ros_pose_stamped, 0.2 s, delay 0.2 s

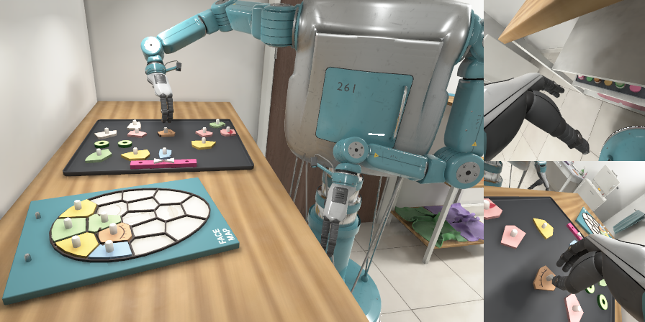R 97 -583 865, 0 0 -100, 76 64 0, 18, tips 15 30 124, 24 64 125, 6 64 125. L 269 -21 681, -13 0 -99, -99 0 13, 96, tips 15 12 123, 21 -106 124, 4 -106 125. Base. Camera 975 -53 1181, -87 -26 -42, -31 95 6
right_pose: {position: {x: 0.0974, y: -0.5830, z: 0.8649}, orientation: {x: 0.422, y: 0.907, z: 0.000, w: 0.001}}
right_gripper: {position: 0.0184}
right_thumb: {thumb_x: 0.0153, thumb_y: 0.0301, thumb_z: 0.1241}
right_index: {index_x: 0.0238, index_y: 0.0635, index_z: 0.1252}
right_middle: {middle_x: 0.0062, middle_y: 0.0636, middle_z: 0.1251}
left_pose: {position: {x: 0.2686, y: -0.0210, z: 0.6811}, orientation: {x: 0.706, y: -0.705, z: -0.046, w: 0.046}}
left_gripper: {position: 0.0960}
left_thumb: {thumb_x: 0.0152, thumb_y: 0.0119, thumb_z: 0.1231}
left_index: {index_x: 0.0212, index_y: -0.1056, index_z: 0.1243}
left_middle: {middle_x: 0.0041, middle_y: -0.1062, middle_z: 0.1253}
base: {forward: 0.0000, left: 0.0000, turn_left: 0.000}

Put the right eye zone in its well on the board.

right_pose: {position: {x: 0.0977, y: -0.5833, z: 0.8529}, orientation: {x: 0.422, y: 0.907, z: 0.000, w: 0.001}}
right_gripper: {position: 0.0190}
right_thumb: {thumb_x: 0.0154, thumb_y: 0.0299, thumb_z: 0.1242}
right_index: {index_x: 0.0236, index_y: 0.0639, index_z: 0.1251}
right_middle: {middle_x: 0.0062, middle_y: 0.0635, middle_z: 0.1251}
left_pose: {position: {x: 0.2686, y: -0.0211, z: 0.6814}, orientation: {x: 0.706, y: -0.705, z: -0.046, w: 0.046}}
